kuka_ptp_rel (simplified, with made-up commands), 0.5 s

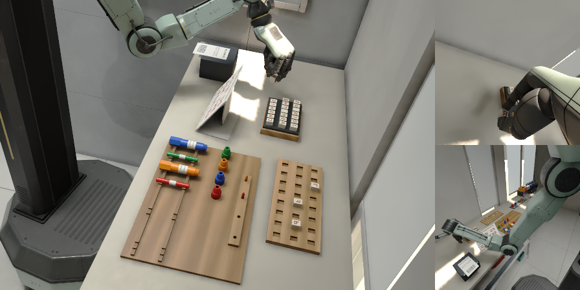R joints -41 22 95 -33 -96 52, 593 303 85, 2 0 -100, 93 -36 2, 5, tips 19 39 148, 21 73 150, 8 54 76, -13 52 67. Torso joints 638. Base. Camera 767 -869 805, -20 72 -67, 93 36 11

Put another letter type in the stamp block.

PTP_REL {A1 11.97, A2 -6.43, A3 8.13, A4 17.92, A5 12.67, A6 -30.37}
GRIP(0.0)
